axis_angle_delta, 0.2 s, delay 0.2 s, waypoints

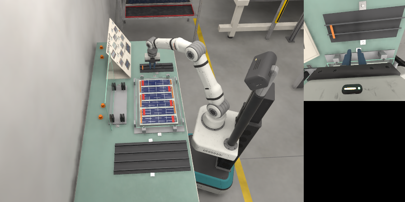R 587 -261 75, 0 0 -100, -94 -35 0, 18. Base. Camera 203 972 1322, 18 -58 -79, -95 -30 0

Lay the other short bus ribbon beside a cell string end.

position: 5.2 -1.7 -0.7; rotation: 0.63 -0.37 -0.69 0.6
base: 0.0 0.0 0.0
